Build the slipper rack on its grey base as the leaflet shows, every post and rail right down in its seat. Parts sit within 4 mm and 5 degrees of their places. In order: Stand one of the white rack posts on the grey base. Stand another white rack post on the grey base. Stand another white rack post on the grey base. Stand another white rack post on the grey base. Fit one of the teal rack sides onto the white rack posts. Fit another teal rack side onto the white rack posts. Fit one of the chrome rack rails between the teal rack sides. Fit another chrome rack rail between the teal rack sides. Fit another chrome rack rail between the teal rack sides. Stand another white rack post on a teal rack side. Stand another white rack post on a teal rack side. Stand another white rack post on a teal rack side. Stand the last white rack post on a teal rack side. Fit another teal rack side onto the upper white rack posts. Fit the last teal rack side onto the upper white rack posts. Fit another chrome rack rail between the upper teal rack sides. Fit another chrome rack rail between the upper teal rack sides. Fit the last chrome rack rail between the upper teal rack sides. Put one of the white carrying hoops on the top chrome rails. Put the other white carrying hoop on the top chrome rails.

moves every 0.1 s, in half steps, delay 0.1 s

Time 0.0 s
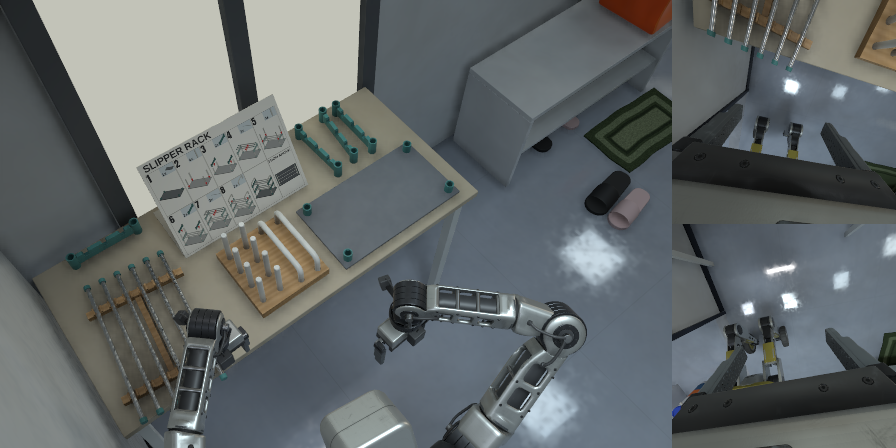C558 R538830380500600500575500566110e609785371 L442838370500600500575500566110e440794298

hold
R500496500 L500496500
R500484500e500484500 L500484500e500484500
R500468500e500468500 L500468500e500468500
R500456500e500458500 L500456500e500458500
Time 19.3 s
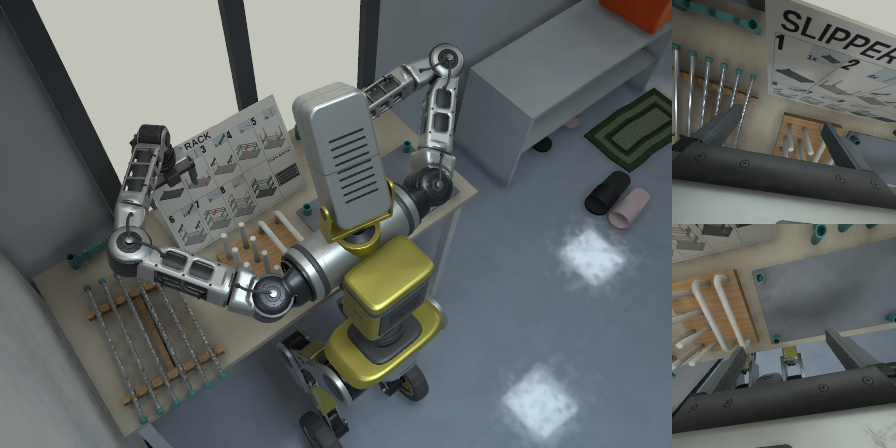C558 R504834492500600500576500565110e564772532 L399836481500600500577500564110e399782408

R502500501500502500500
L500500500
R500500500
hold
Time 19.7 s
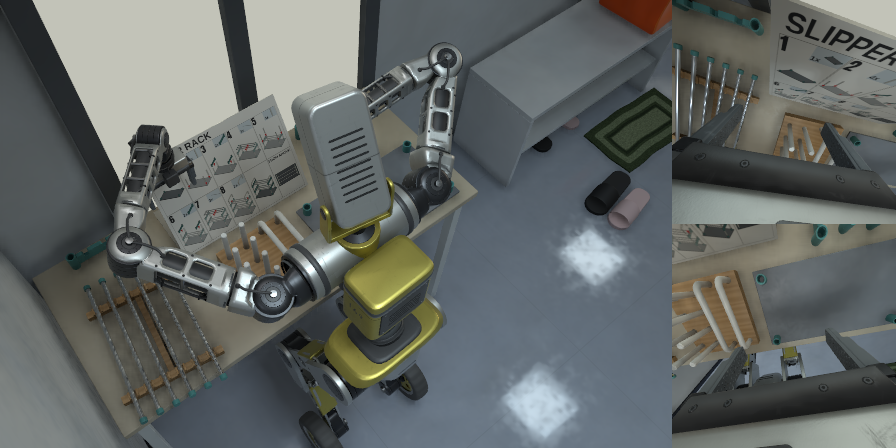C558 R504834492500600500577500564110e564772532 L399836480500600500576500565110e399782408

hold
R486508480500500500460
R470516460500500500460
R454522439500500500460
R445526428500502500461
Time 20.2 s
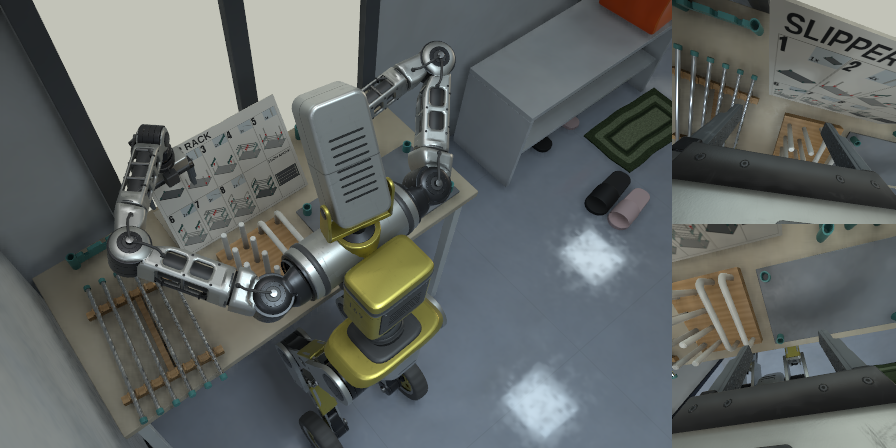C558 R501836488500600500577500564077e557771532 L399836481500600500576500565110e399782408

R441528422
R441528420e381484460
R440528419e388490452
R440530419499502502500e394498446
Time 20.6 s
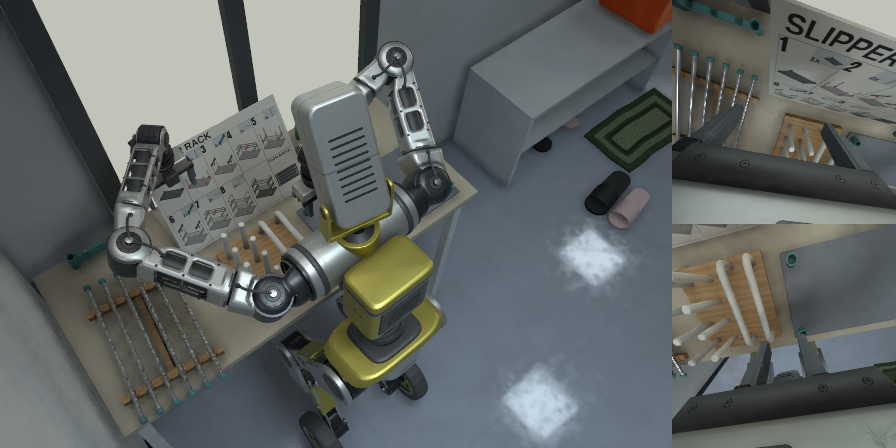C558 R489842472501600501577499564038e531767526 L399836481500600500576500565110e399782408

R440530419e402506442
R440528419e408510436
R441528422499502502500
R442528424
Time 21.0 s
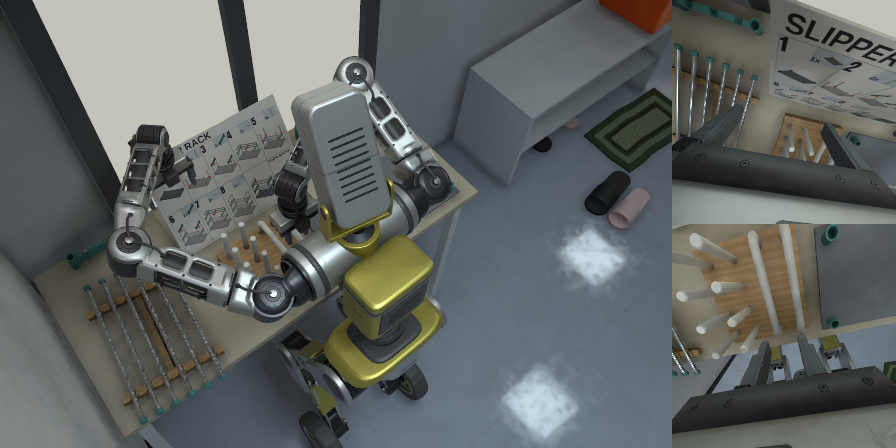C558 R476848455501600501578499563038e509768513 L399836481500600500576500565110e399782408

R454522439
R467516456
R481508476
hold
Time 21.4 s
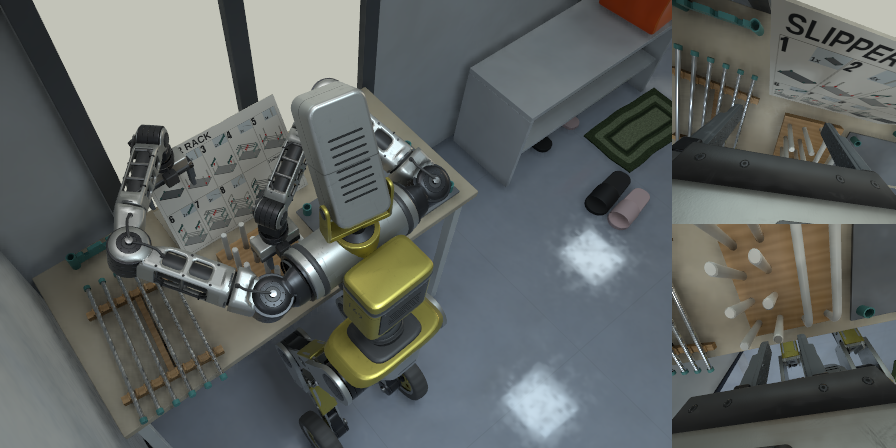C558 R466853442500600501578499562038e497772501 L399836480500600500576500565110e399782408

hold
hold
hold
R500516500
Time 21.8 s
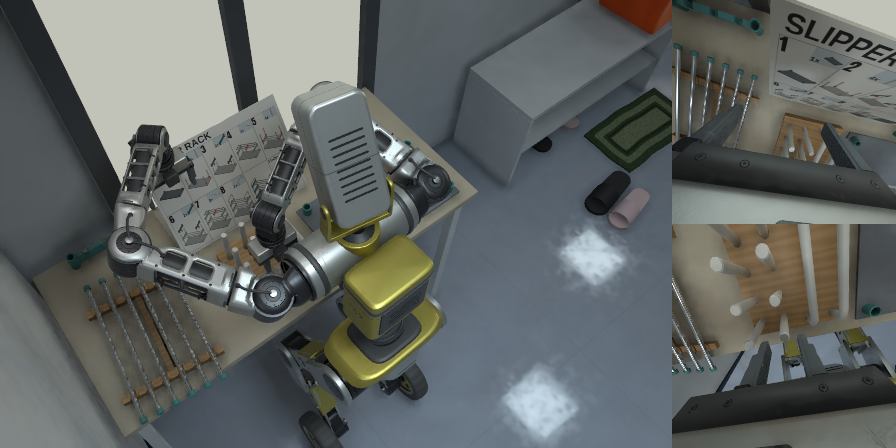C558 R465853441500600500578500562038e496772500 L399836481500600500576500565110e399782408

R499532502
R499546502
R500548500498502499500
R500542500
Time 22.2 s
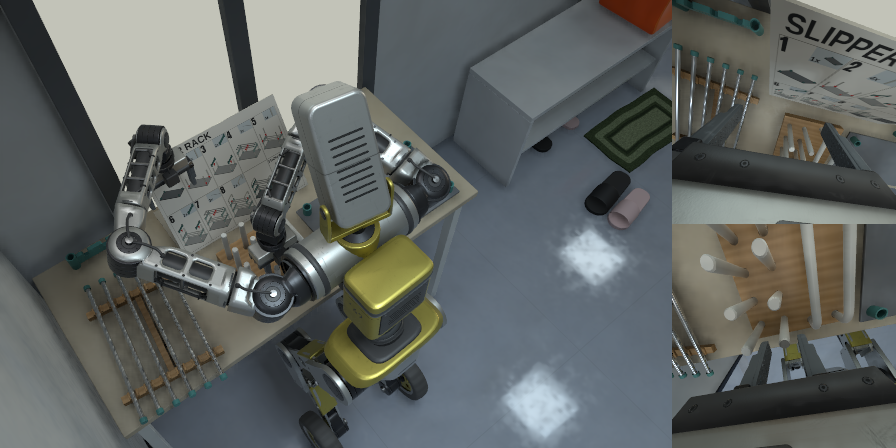C558 R465859441500600500578500562038e494775500 L399836481500600500576500565110e399782408

R500532500500500500500e492510493
R500518500
hold
hold
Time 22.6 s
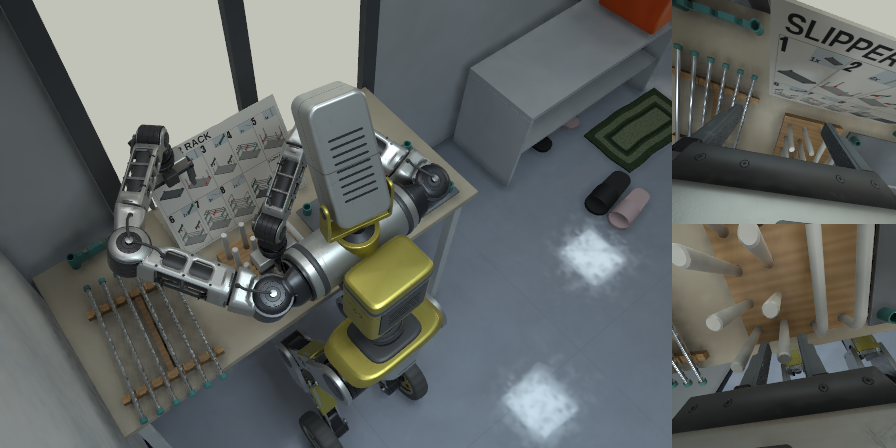C558 R465866441500600500578500562038e492778499 L399836480500600500576500565110e399782408

R500500500500500500462
hold
hold
hold
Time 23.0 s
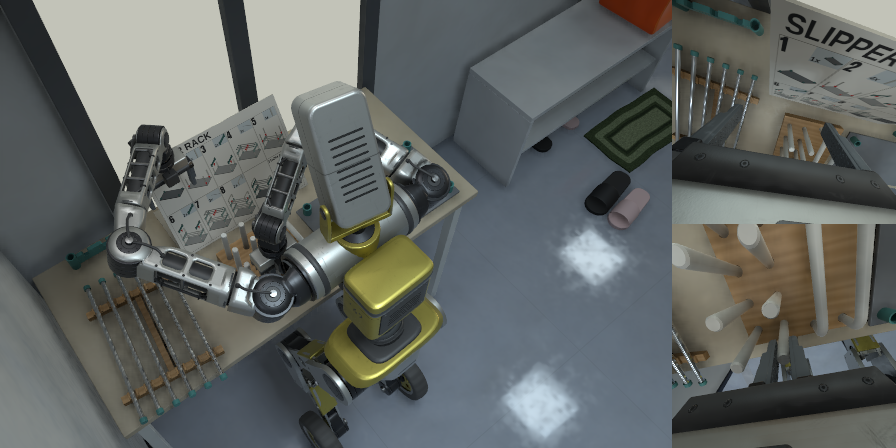C558 R465866441500600500578500562015e492778499 L399836481500600500576500565110e399782408

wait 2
R500470500
R501440503
R510414514
R519406526
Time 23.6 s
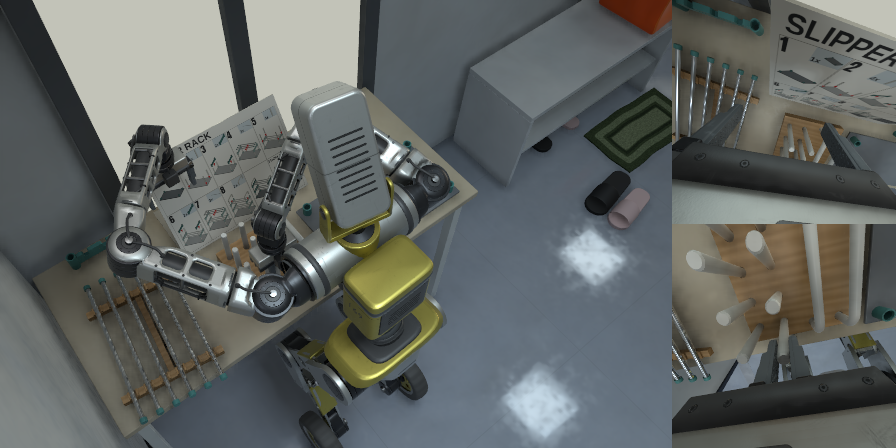C558 R465862441500600500578500562015e494775500 L399836481500600500576500565110e399782408

R527412537
R533432544e557464542
R535460546
R536482549
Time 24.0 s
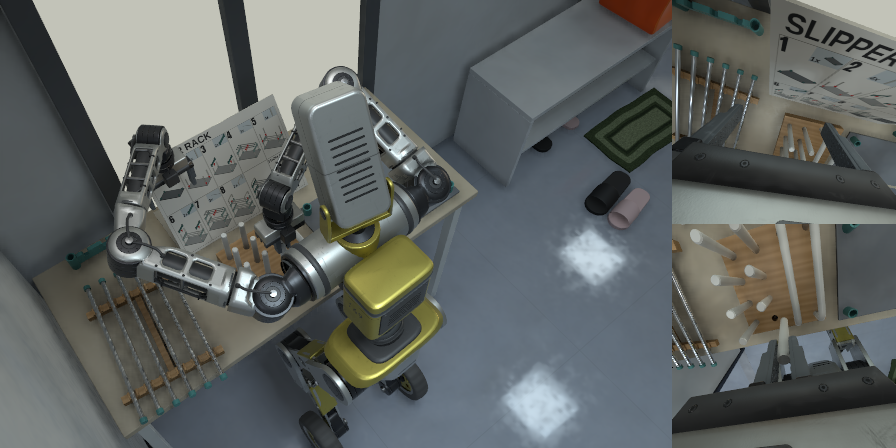C558 R471842448500600500578501562015e505767508 L399836481500600500576500565110e399782408

R548496564
R558500582
R565500591
R568502590e610512560
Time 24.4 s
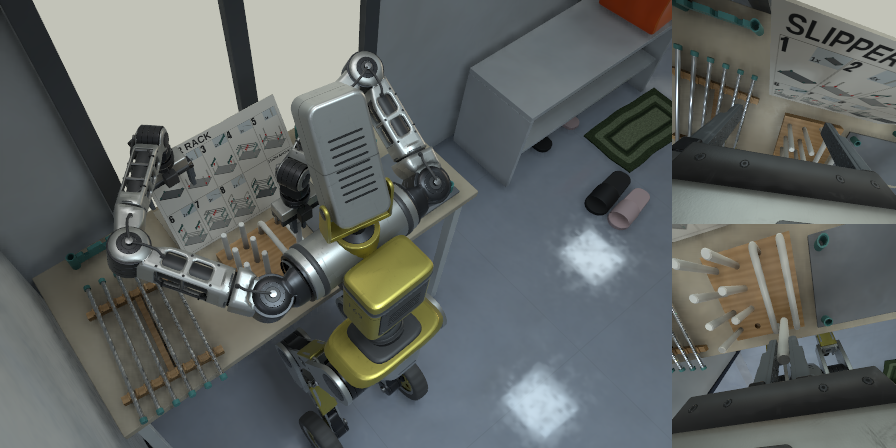C558 R481840462500600500578501562015e519766520 L399836480500600500576500565110e399782408

R568506590e618518550
R565508591e624528544
R567510592e628536533
R567510592e633540520
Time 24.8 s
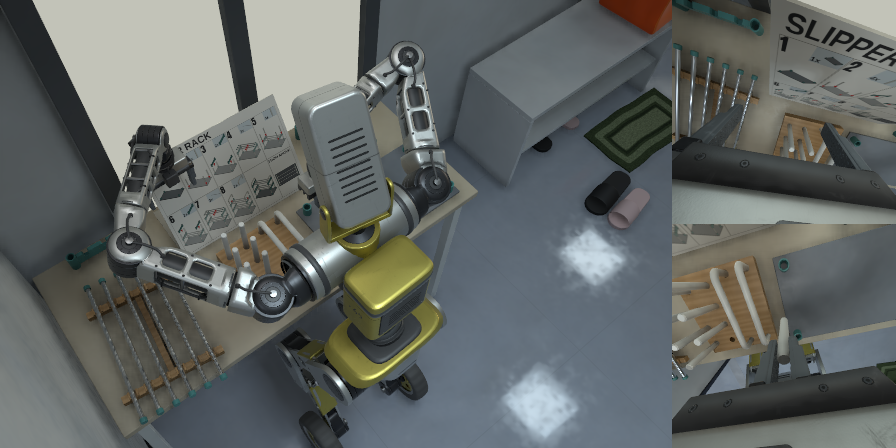C558 R495841481500600499578501562015e545771532 L399836480500600500576500565110e399782408

R567510592e634546505
R567510594e630550491
R567510594
R567508594
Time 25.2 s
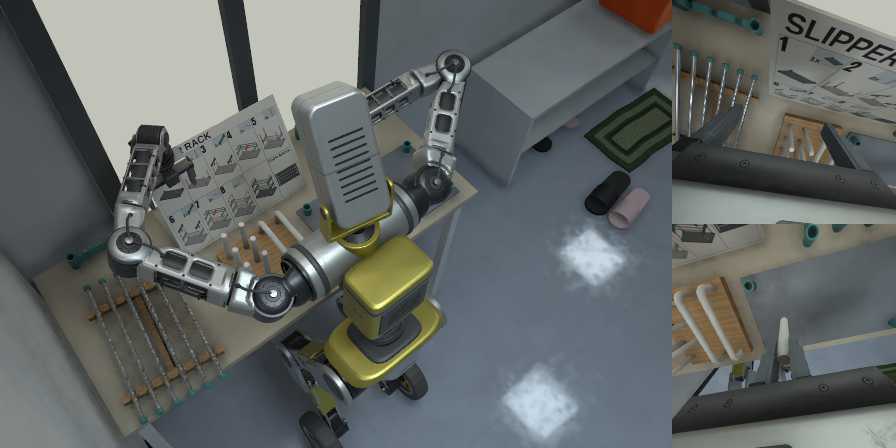C558 R510843500500600499578501562015e574781533 L399836481500600500576500565110e399782408

R567510594
R567510594
R567510594
R567510594
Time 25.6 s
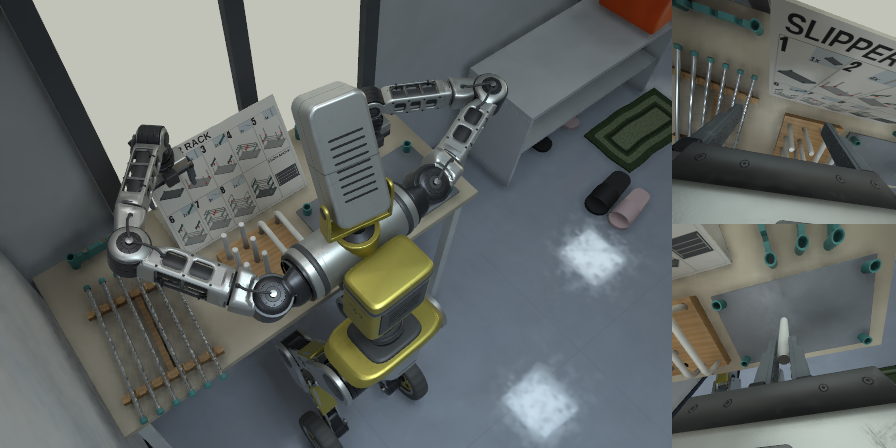C558 R524845520500600499578501562015e596793525 L399836481500600500576500565110e399782408

R567510594
R567512594
R568512596
R566512595
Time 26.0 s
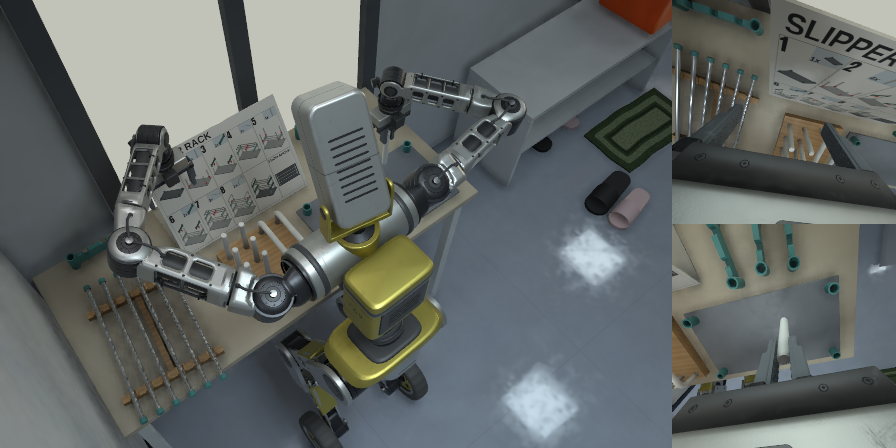C558 R539847539500600499578501562015e607800517 L399836481500600500576500565110e399782408

R565512593
R561514585
R544522562
R525530538
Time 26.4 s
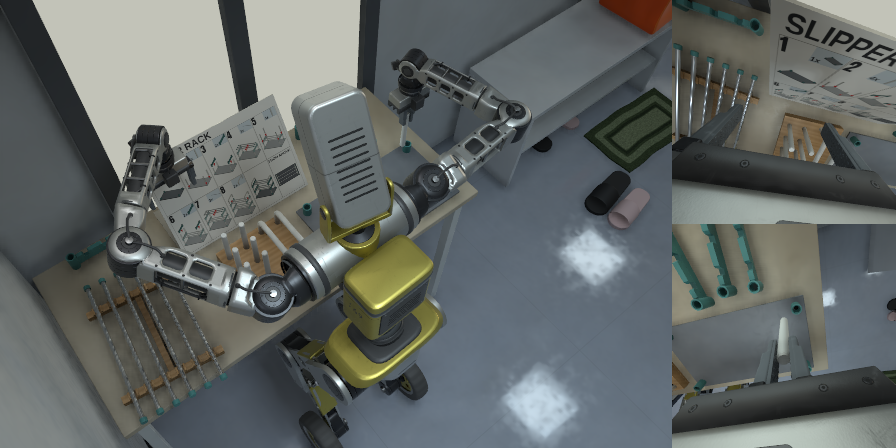C558 R553850558500600499578501562015e609802514 L399836481500600500576500565110e399782408

R510522519
hold
hold
hold
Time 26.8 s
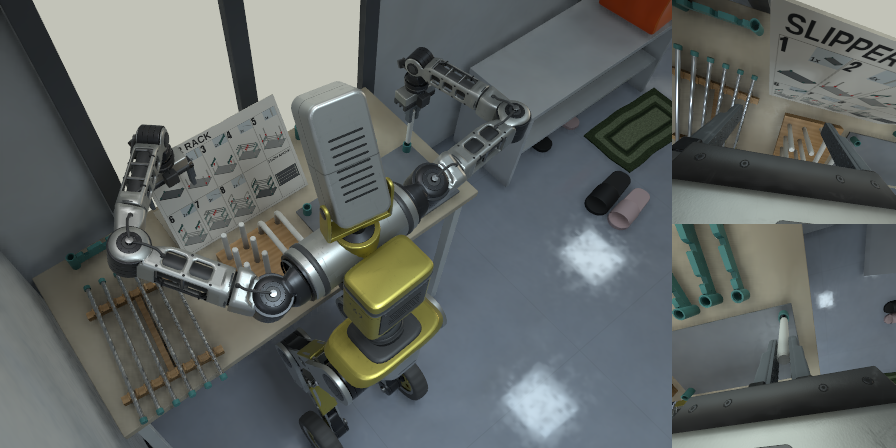C558 R556855563500600500578500562015e609802514 L399836481500600500576500565110e399782408

R497508501
R497516501501500503500
R499520502
R500520500
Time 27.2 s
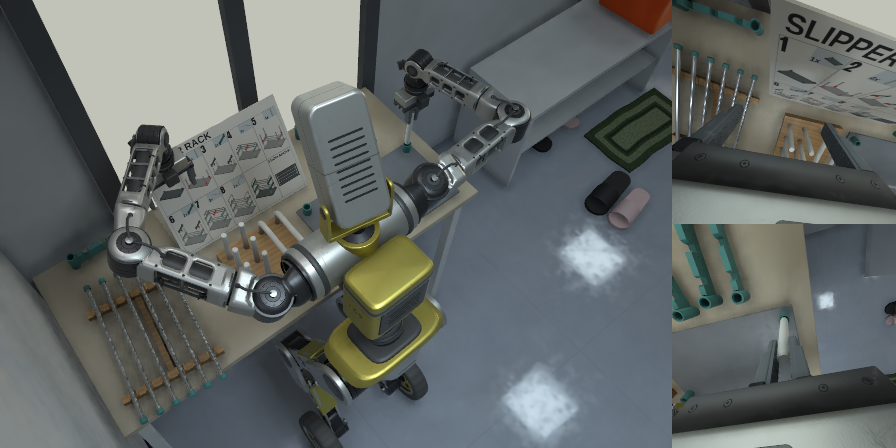C558 R556857563499600500578500562015e609802514 L399836481500600500576500565110e399782408

R500524500
R499528502
R499530502
R499528502
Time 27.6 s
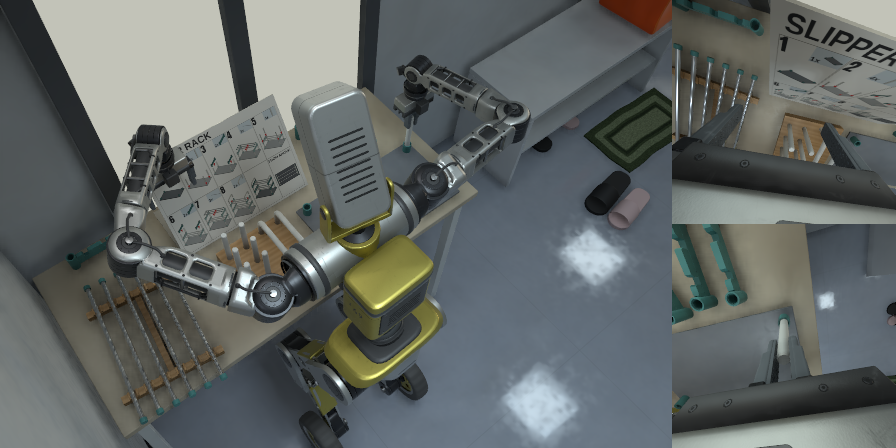C558 R556862563500600500579500562015e609802514 L399836481500600500576500565110e399782408

R500518500
hold
hold
R500500500
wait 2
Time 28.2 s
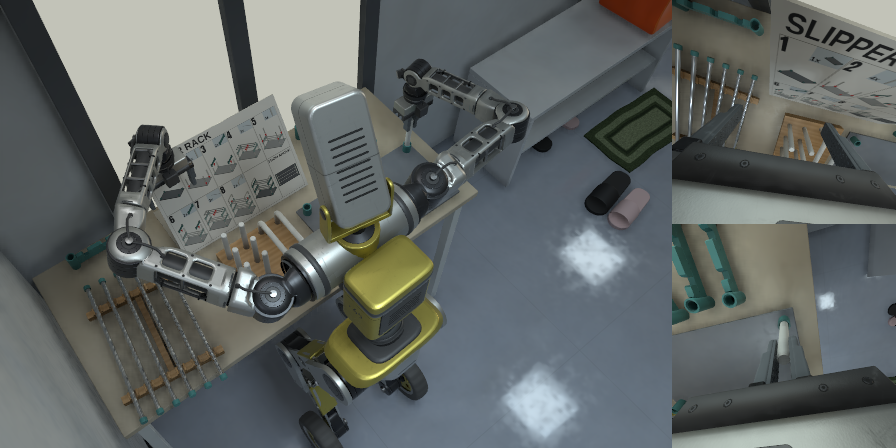C558 R556865563499600500578500562015e609803515 L399836481500600500576500565110e399782408

hold
R500502500500500500523
hold
hold
hold
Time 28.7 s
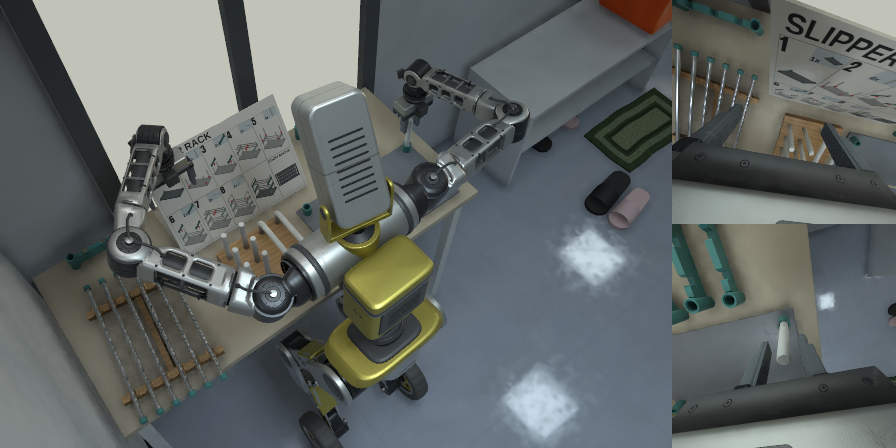C558 R556865563500600500578500562038e609803515 L399836481500600500576500565110e399782408

R500498500
R500478500
R500452500
R497444497
R493448491
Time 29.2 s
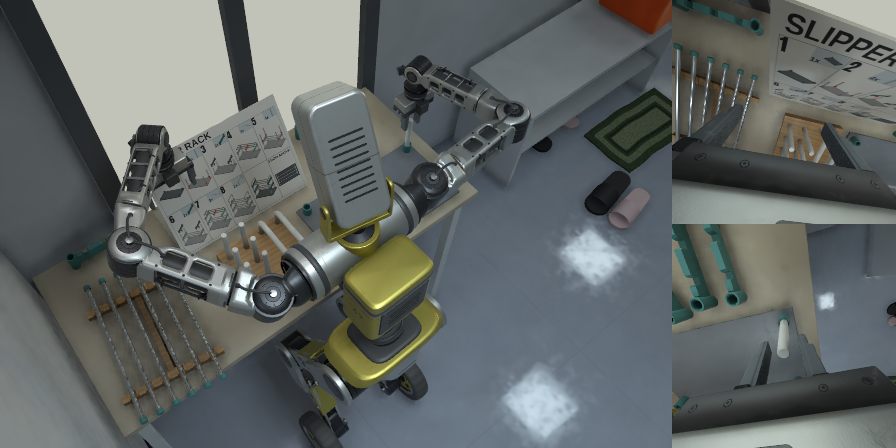C558 R556860563499600500578500562038e609802514 L399836481500600500576500565110e399782408

R479466476
R462484457
R445496438
R434498424
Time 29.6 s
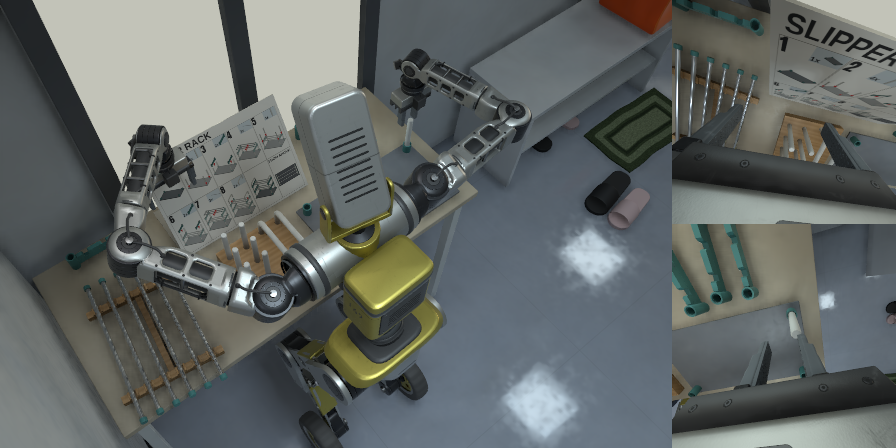C558 R551853558499600500579500562038e609802514 L399836481500600500576500565110e399782408

R426498416
R424500414
R424500414
R426500415e451478538
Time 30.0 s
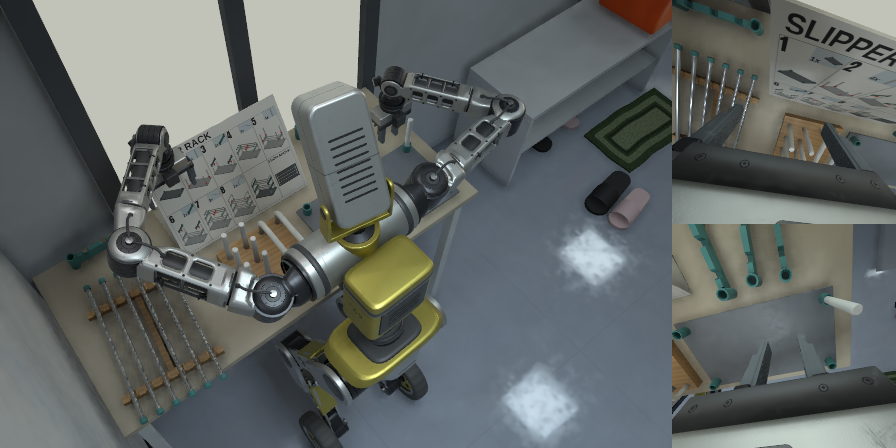C558 R536852541500600501578500562038e605800519 L399836481500600500576500565110e399782408

R426500416e438472544
R426498416e425468545
R424500414
R424500416
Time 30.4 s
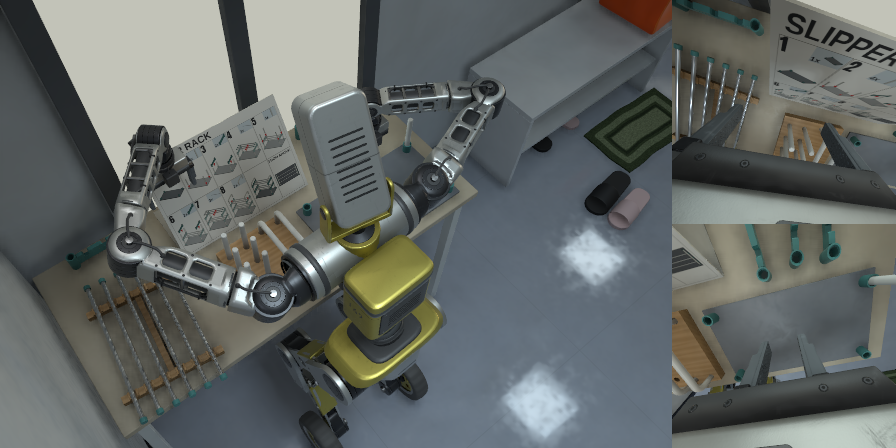C558 R522852525500600501578500562038e592795528 L399836481500600500576500565110e399782408

R424500416
R424500414
R424500414
R424500416e367476504
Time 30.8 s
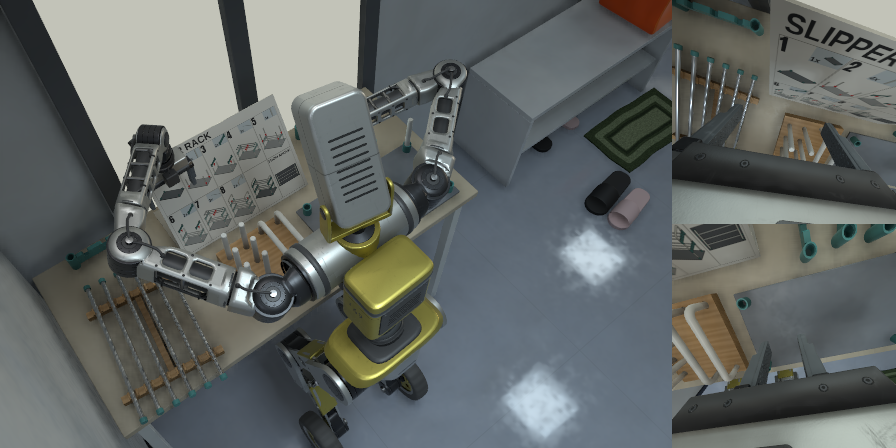C558 R504852504500600501578500562038e568789536 L399836481500600500576500565110e399782408

R424500416e365478491
R424500416e368484479
R424502416e373492468
R424502416e379496457
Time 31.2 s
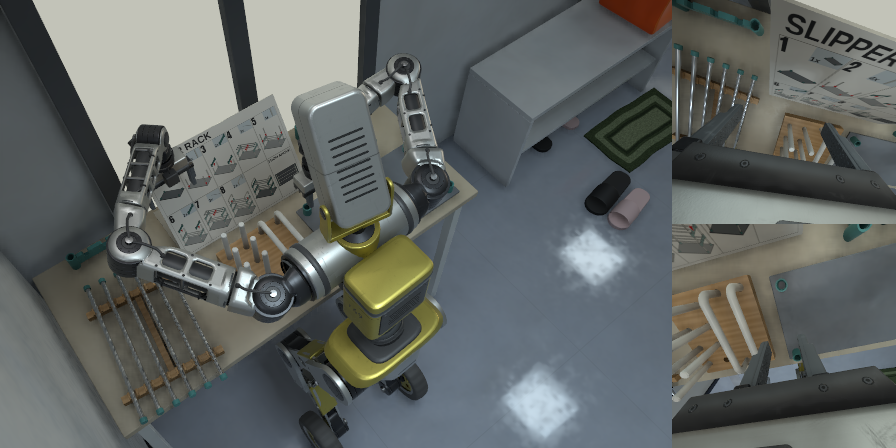C558 R488852486500600501579499562038e539785535 L399835481500600500576500565110e399782408

R423500413e386498449
R424500414e395500442
R424502416e404504434
R425504418e413506429
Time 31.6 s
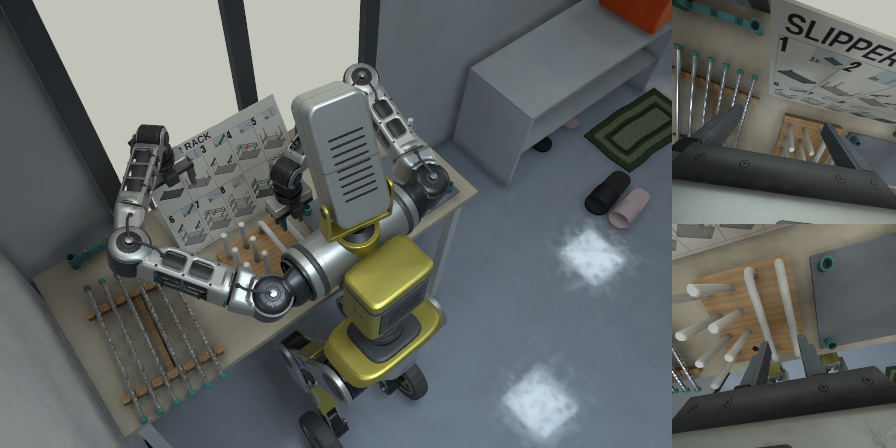C558 R472852468500600501578500562038e514784525 L399836481500600500576500565110e399782408

R435502430
R451500447
R472500471
R489500490
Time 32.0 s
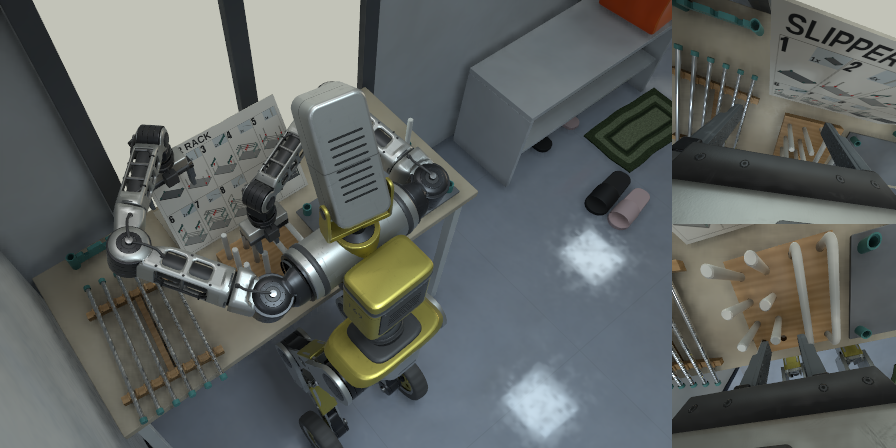C558 R459853454500600501578500562038e498785511 L399836480500600500576500565110e399782408

hold
R499500502498500499500
hold
hold
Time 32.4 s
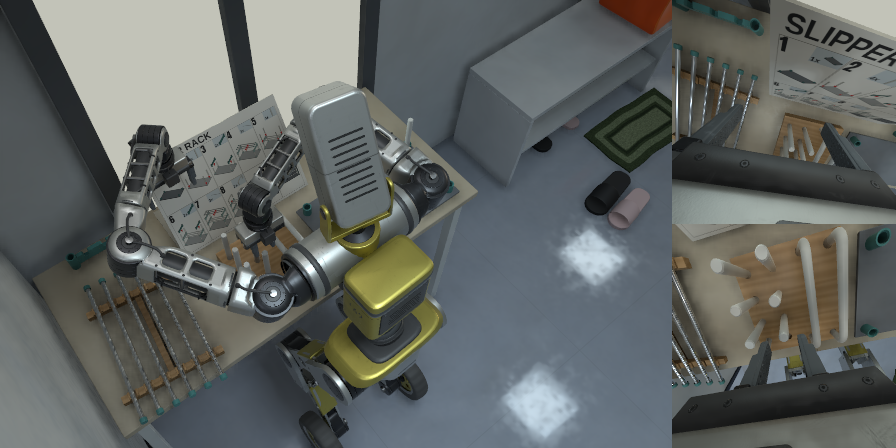C558 R457853451500600500578500562038e497786510 L399836481500600500576500565110e399782408

R500516500
R498534499
R498546499
R500550500502500501500
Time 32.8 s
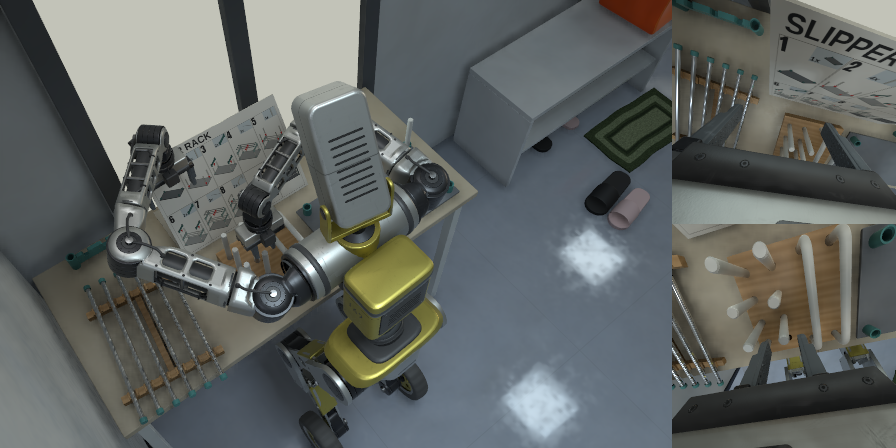C558 R457855451500600500579500562038e497788510 L399836481500600500576500565110e399782408

R500544500
R500532500
R499516502
hold
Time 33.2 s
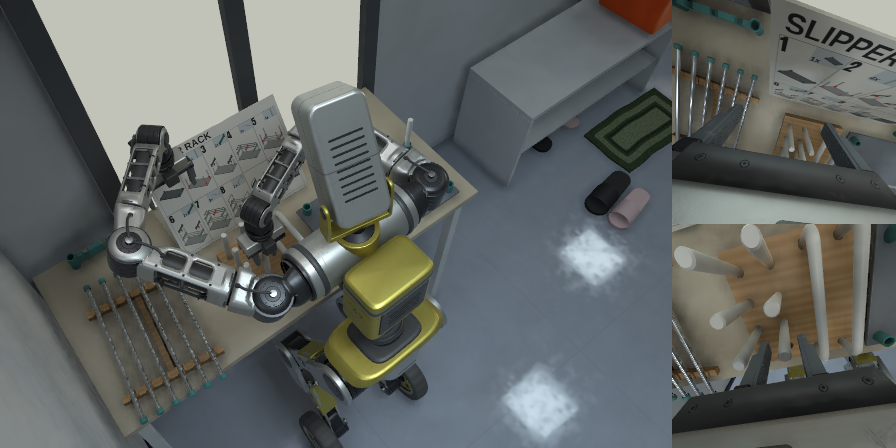C558 R457866451500600500579500562038e495792509 L399836481500600500576500565110e399782408

hold
R500500500500500500462
hold
hold
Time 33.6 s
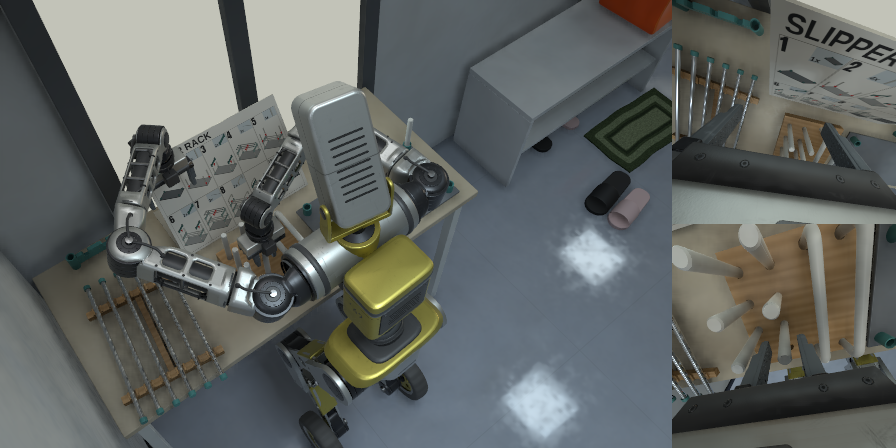C558 R457866452500600500579500562023e495793509 L399836481500600500576500565110e399782408

hold
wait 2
R502474501
R502444501e509464503
R507416511500502500500
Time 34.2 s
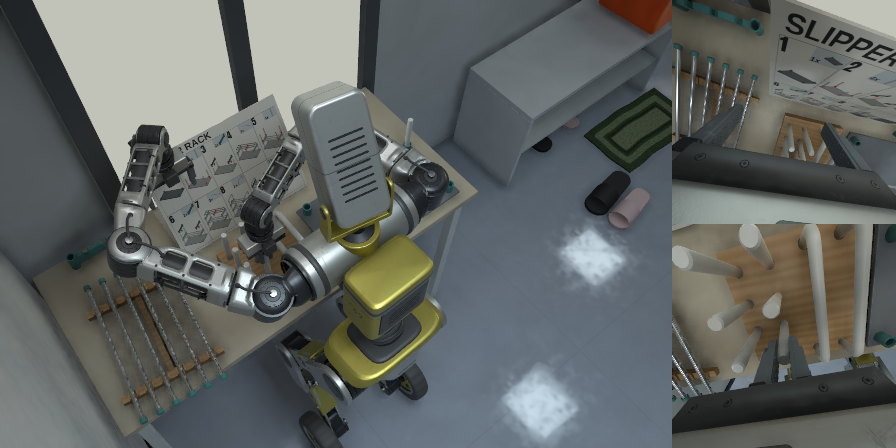C558 R457864452500600500579500562015e496792510 L399836481500600500576500565110e399782408

R513406524500506500500 L504500499500500500460
R519412536500508500500 L522506493500500500460
R524430545500510500500 L544516484500500500460
R528458546500510500500 L568524475500502500461
